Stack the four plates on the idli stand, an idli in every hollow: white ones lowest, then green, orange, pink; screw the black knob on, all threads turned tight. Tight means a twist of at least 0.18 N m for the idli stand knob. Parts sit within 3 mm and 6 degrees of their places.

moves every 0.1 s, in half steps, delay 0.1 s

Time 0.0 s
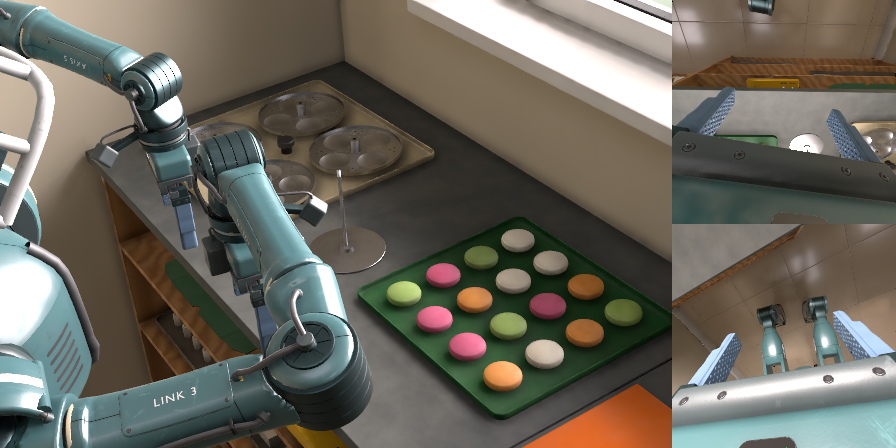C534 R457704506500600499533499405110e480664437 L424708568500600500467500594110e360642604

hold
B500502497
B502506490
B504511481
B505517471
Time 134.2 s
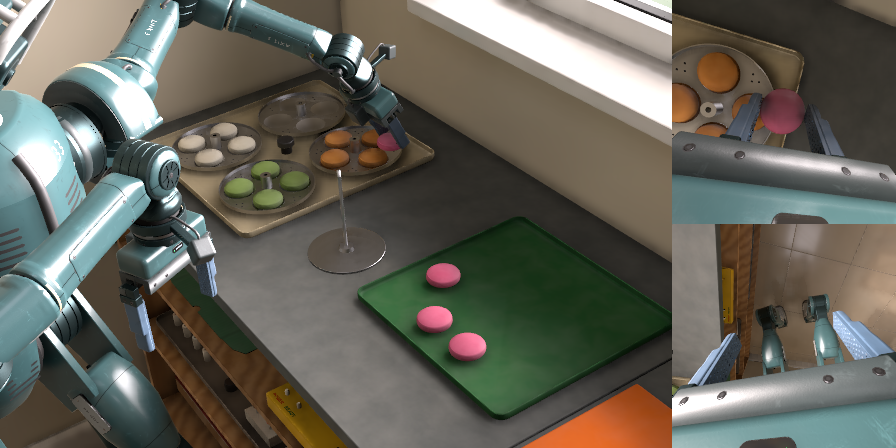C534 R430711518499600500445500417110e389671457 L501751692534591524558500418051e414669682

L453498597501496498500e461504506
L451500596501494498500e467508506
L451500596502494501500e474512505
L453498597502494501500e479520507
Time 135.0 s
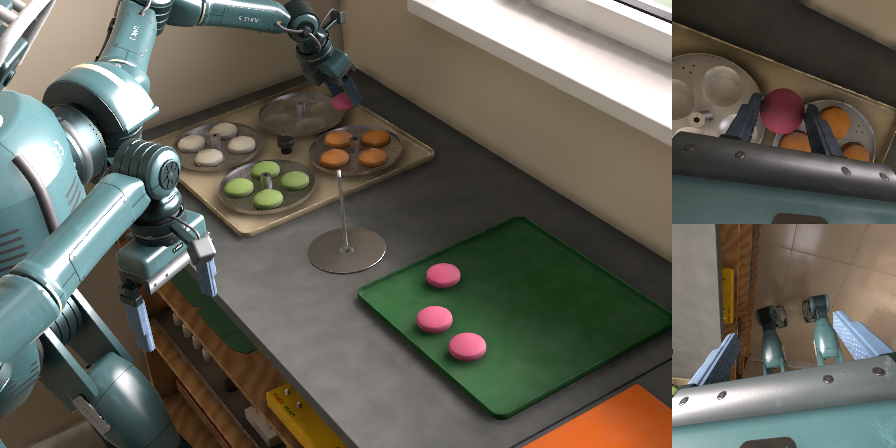C534 R430711518500600500445500417110e389671457 L479752737532591527565500424051e401676685

L463512573500496500500
L473510553
L487504525
hold
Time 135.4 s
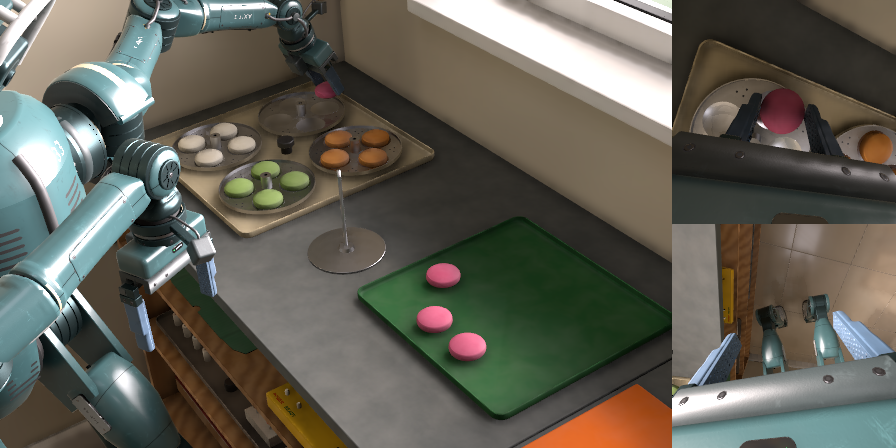C534 R430711518500600500445500417110e389671457 L472754752532591528566500425051e403683685

L500500500
hold
L500502500
L495514496
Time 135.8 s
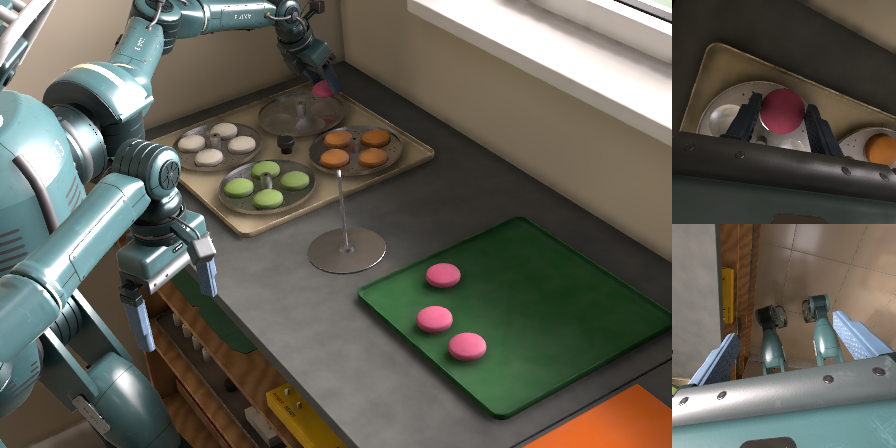C534 R430711518499600500445499417110e389671457 L472754752532591528566500425051e404682685

L489526493
L491528495
L496522499
hold
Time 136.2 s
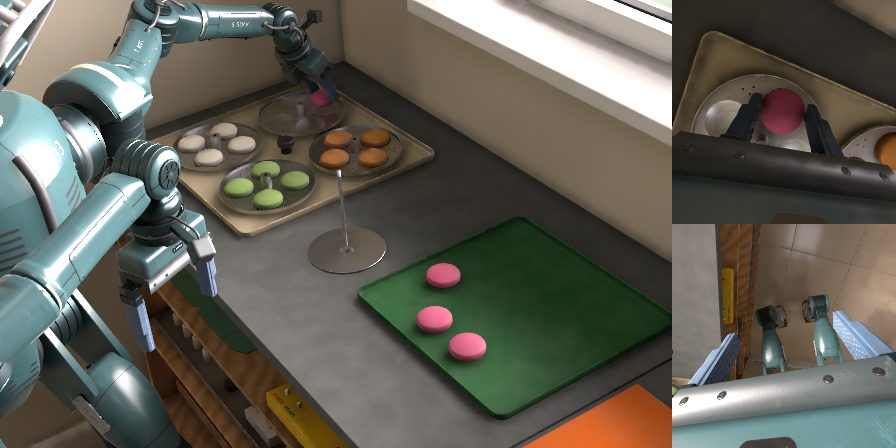C534 R430711518500600500445500417110e389671457 L470759751532591528566500425051e402684685

hold
L500500500
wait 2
L500504500
L500510500
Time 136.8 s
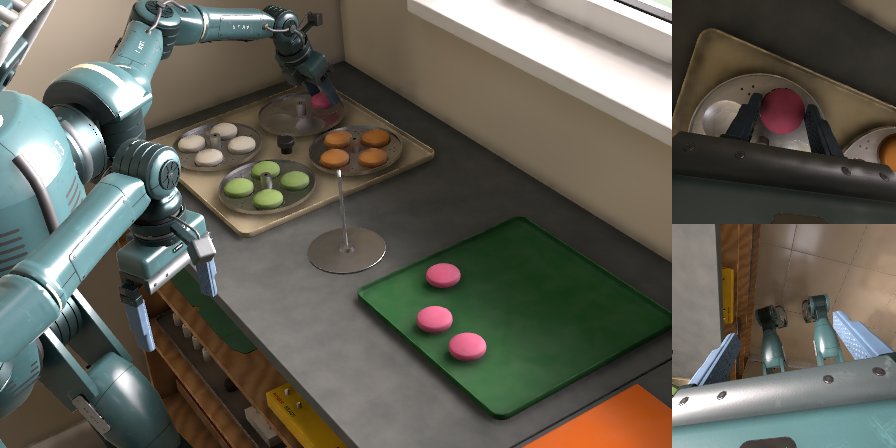C534 R430711518499600500445499417110e389671457 L470760751532591528566500425051e403685685

L500512500
L500512500
L500510500
L500508500
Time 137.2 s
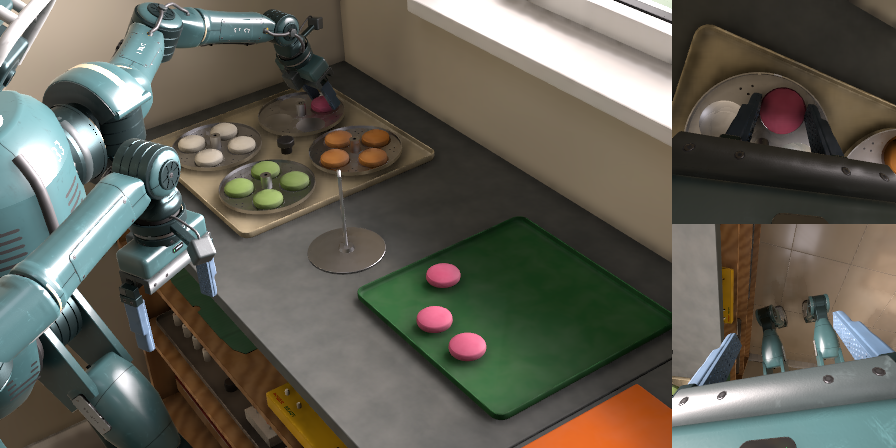C534 R430711518500600500445500417110e389671457 L471762751532591528566500425051e403686685

hold
L500500500
hold
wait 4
L500500500500500500512
